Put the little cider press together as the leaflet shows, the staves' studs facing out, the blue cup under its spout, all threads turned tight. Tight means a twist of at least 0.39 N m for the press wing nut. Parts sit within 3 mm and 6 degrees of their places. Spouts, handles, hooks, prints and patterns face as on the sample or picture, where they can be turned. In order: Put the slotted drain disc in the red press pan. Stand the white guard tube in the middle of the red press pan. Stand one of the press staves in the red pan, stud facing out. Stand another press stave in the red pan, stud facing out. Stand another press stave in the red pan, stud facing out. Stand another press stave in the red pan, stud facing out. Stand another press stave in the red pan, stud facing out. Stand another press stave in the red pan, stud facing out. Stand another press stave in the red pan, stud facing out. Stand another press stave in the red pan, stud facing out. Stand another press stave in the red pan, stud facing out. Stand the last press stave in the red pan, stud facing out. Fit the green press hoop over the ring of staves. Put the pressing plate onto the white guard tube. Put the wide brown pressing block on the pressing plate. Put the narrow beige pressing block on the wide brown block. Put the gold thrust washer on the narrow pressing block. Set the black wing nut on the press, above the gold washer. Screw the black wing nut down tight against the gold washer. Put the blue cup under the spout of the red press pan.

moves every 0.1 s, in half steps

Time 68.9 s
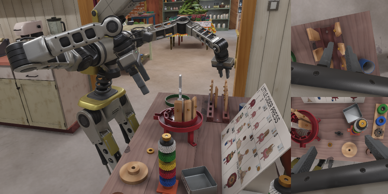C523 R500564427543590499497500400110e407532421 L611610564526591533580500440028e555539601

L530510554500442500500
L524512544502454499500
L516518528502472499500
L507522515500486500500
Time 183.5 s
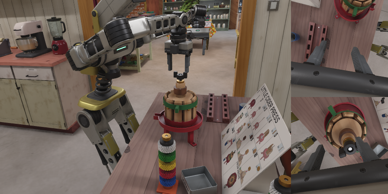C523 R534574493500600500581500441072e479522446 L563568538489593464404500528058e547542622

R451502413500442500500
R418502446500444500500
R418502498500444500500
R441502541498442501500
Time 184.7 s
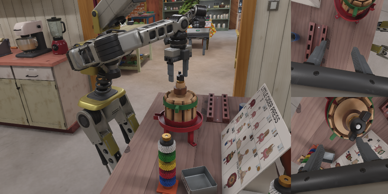C523 R530576471500600500574500568072e471532434 L564569538489593464404500528058e547542622

R438502500500442500500
R460502545500442500500
R509502561498442501500
R550502556499446503500e558494546
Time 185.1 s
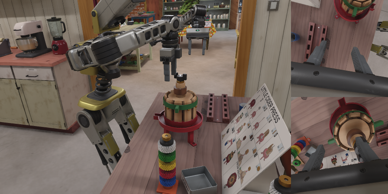C523 R526576479500600500538500593072e469533432 L563568538489593464404500528058e547542622

R548502533501468502500
hold
hold
hold
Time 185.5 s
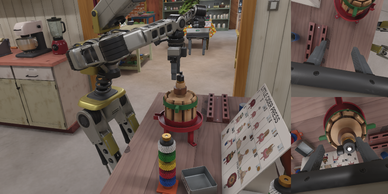C523 R530576481499600500529500596072e475532437 L563568538489593464404500528058e547542622

R504502521500500500503
R506506539
R509506525
R513506501
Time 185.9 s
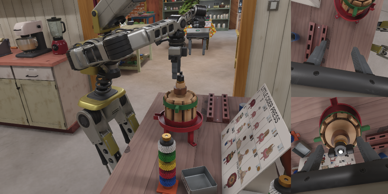C523 R532577486499600500529500596075e478532440 L563569538489593464404500528058e547542622

R518508491
R523508492
R517504496
hold
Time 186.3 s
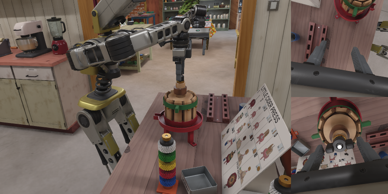C523 R536578485499600500529500596075e479533441 L563569538489593464404500528058e547542622

hold
R500500500499498498478
R500500500
R499500498500500500500
hold
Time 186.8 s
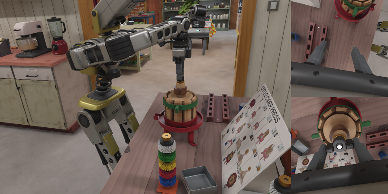C523 R535578485500600500528500596059e479533441 L563569538489593464404500528058e547542622

R499500498500506500500
R500500500500538500490
R500500500500574500500
R499500498500590500500
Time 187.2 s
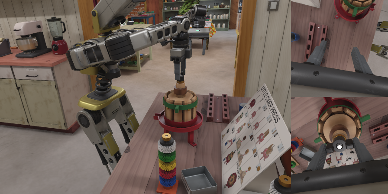C523 R535579485500600500554500584059e479533441 L563568538489593464404500528058e547542622

R499500498500592500500
R499500498500590500500
R499500498500590500500e494482502
R499500498500592500500
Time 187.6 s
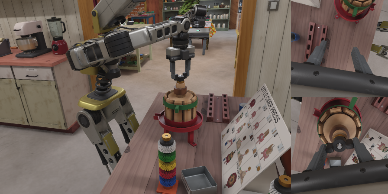C523 R536579485500600500595500530059e479530441 L563568538489593464404500528058e547542622

R499500498500590500500
R499500498500580500500
R499500498500566500500
R499500498500538500500
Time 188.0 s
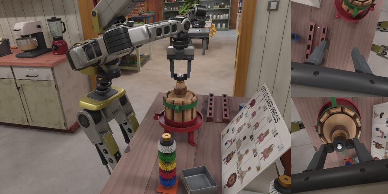C523 R536579485500600500596500471059e478528442 L563569538489593464404500528058e547542622

hold
hold
R497500499500514500500
R497500499500524500500
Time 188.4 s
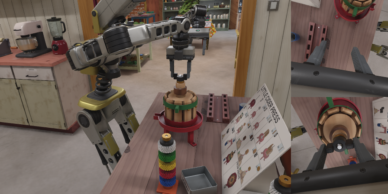C523 R536579485500600500593500464059e478528442 L563569538489593464404500528058e547542622

R497500499500518500500
hold
hold
R497500499500508500512 L509508499500494500500
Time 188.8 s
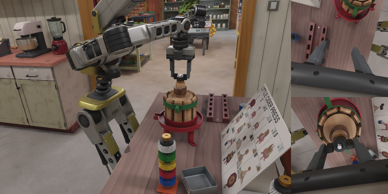C523 R536579485500600500591500459059e478527442 L563569538489593464404500528058e547542622

R497498499 L521520496502486499500
R499486498 L538536489502476499500
R495470496 L557552485500466500506
R475456487 L573568484501454502500
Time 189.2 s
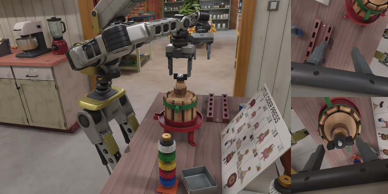C523 R535575485500600500590501456071e477526442 L572576536496593463401500511064e548544621

R450448475 L585576483502446499500
R421456458 L590582480502442499500e515512471
R400472448e410488442 L591584482502442499505
R389488443e397498440 L591582482502442499500
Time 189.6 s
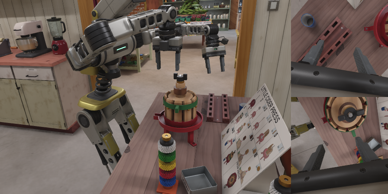C523 R522567478500600500590500456071e462522432 L588592533509593465403499474069e552547615

R385500444 L591584482500440500500
R385510444 L593584482500440500500
R390512445 L592584483502442499507
R401512450 L589582483502442499500
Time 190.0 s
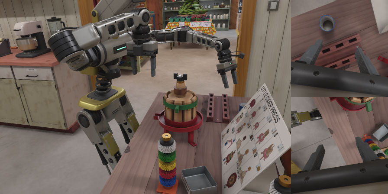C523 R494567464501600500590500456071e438527421 L611613528523594475428499431076e556553600

R418512458 L585580483502444499500
R443508470498500501500 L574572485502452499500
R464504481 L560562490499462498500
R483502492 L534546494499476498500
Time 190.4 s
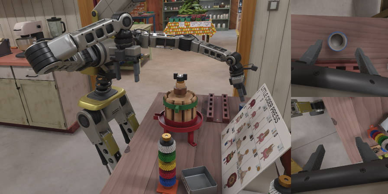C523 R480569457501600500590499456071e422533418 L627629526530594485457500410076e557562580

R494502499 L515532497
L506516498500496500500
hold
hold
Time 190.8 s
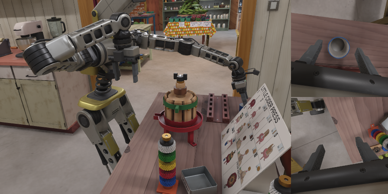C523 R480569457500600500590500456071e422534418 L629633525531594487462500408076e556565575

hold
L500522500
L500544500501500497500
L499554498
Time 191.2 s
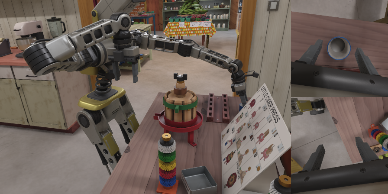C523 R480569457500600500590500456071e422534418 L629637525531594487462500408076e555568573

L500548500
L500530500
L500512500500500500476
hold
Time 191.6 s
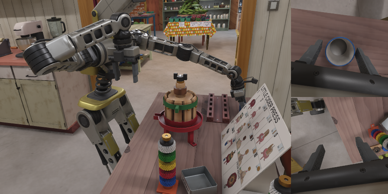C523 R480569457500600500590500456071e422534418 L629645525532594487462500408076e553572569

hold
hold
hold
hold
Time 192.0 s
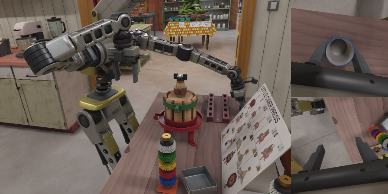C523 R480569457500600500590500456071e422534418 L629645525532594487462500408055e553572569

hold
L500500500500500500495
L500496500
L497486499
L497472502
L482464509500498500500
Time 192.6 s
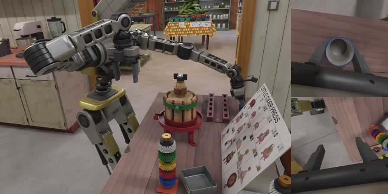C523 R480569457500600500590500456071e422534418 L629643525532594487462500408055e554570572

L466464517498496501500
L455466522498496501500
L439464527501494502500
L425462535501492502500
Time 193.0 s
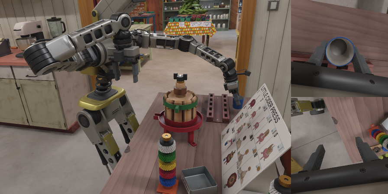C523 R480569457500600500590500456071e422534418 L619634530533594488465500406055e557562590

L409462533500492500500
L391466527499490503500e488466574
L379472516499490503500
L373484503501490502500
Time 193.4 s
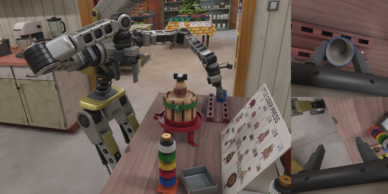C523 R480569457500600500590500456071e422534418 L599627536533594490471500404055e555555607

L373494492501490502500
L373502484501490502500
L373506480500490500500e507508474
Re497494502 L373508477500490500500e511508457
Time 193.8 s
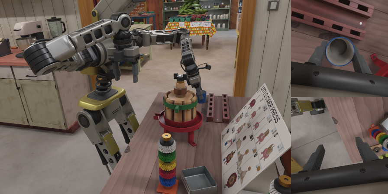C523 R480569457500600500590500456071e422534418 L568626533534594493480500402055e555556607

L375506476501490502500e513512444
L374506479501490502500e512520430
L375508476501490502500e509528415
L376508471500490500500e503532394
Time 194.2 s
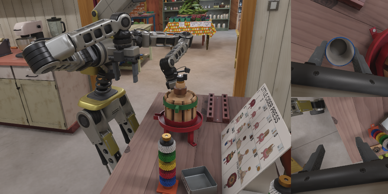C523 R480569457500600500590500456071e422533419 L540627528534594496487500401055e557560591

L381508463500490500500e491540380
L384508454498490501500e476542370
L388510441499490503500e459544367
L395512430500490500500e443544368
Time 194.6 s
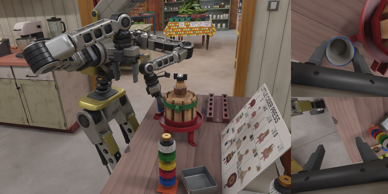C523 R480569457500600500590500456071e422533419 L514629518534594498495500400055e552569563

L401514421500490500500e433528374
L408514417498492501500e427502383
L431528426498494501500e436502415
L469548444498496501500
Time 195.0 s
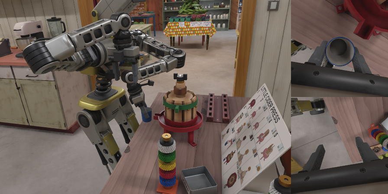C523 R480569457500600500590500456071e422533419 L495634501535594501501500400055e537573538

L497554466
L512544485
L511526495
L506512498500500500500
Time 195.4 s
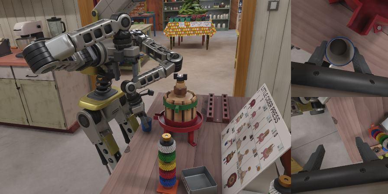C523 R480569457500600500590500456071e421533418 L496643496534594501502500400055e534577537

hold
hold
hold
L511498498
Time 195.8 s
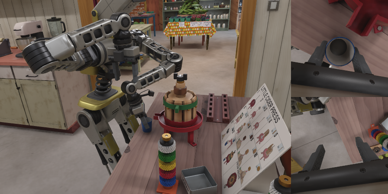C523 R480569457500600500590500456071e421533418 L496644496534594501502500400055e534577537

L521498496
L527500494
L526502493
L517506496
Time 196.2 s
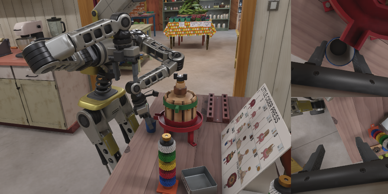C523 R480569457500600500590500456071e421533418 L502644495534594501502500400055e537576539

L504510500
L500508500
hold
hold
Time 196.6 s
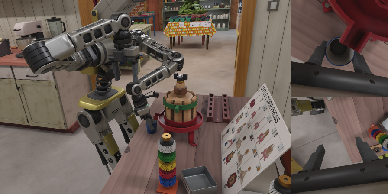C523 R480569457500600500590500456071e421533418 L502645495534594501502500400055e537576540

L500500500500500500515
hold
hold
hold
L497494499
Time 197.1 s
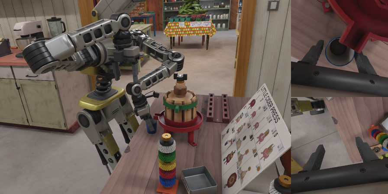C523 R480569457500600500590500456071e421533418 L502645495534594501502500400070e537576540

L493484500
L488466503
L483448506
L478436514
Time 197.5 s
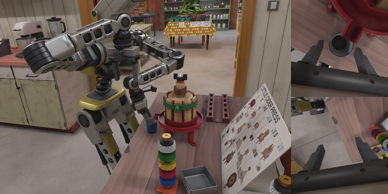C523 R480569457500600500590500456071e421533418 L499636496534594501502500400070e537573539

L475430528e505468492
L476432537e508446490
L479438537e506426487
L483448533e502430489
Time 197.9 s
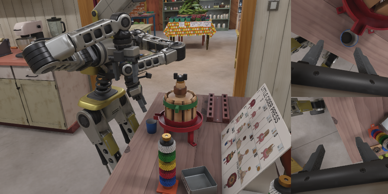C523 R480569457500600500590500456071e421533418 L494621504535594500502500400070e538562537

L487464525e501452494
L493482514e502478499
L499494506e500492500
hold
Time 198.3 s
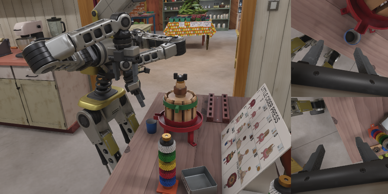C523 R480569457500600500590500456071e421533418 L492618506534594501502500400070e538555536

hold
hold
hold
hold
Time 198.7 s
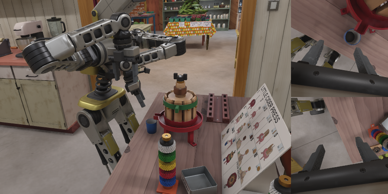C523 R480569457500600500590500456071e421533418 L492618506534594501502500400070e538555536

hold
hold
hold
hold
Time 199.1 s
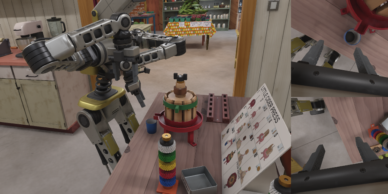C523 R480569457500600500590500456071e421533418 L492618506534594501502500400070e538555536

done
